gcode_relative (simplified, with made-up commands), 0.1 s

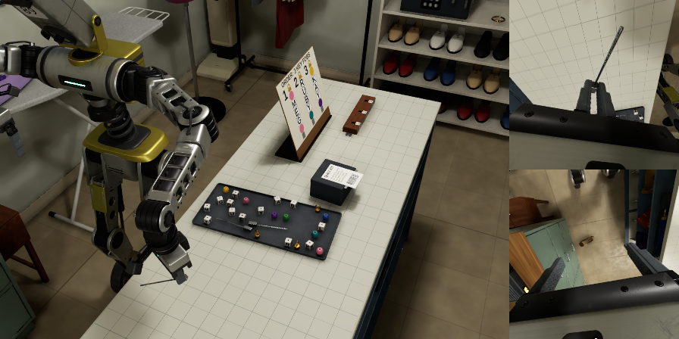R 360 -68 330, 0 0 -100, 0 100 0, 110. L 483 529 210, -10 5 -99, -48 -88 0, 11. Base. Camera 1048 1001 1113, -69 -33 -64, -40 92 -4

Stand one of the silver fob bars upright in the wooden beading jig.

T2 G91 G1 X-0.4 Y0.3 Z0.1 A0.0 B0.0 C0.0 S0.2
M100 (base) -16.7 0.0 0.0
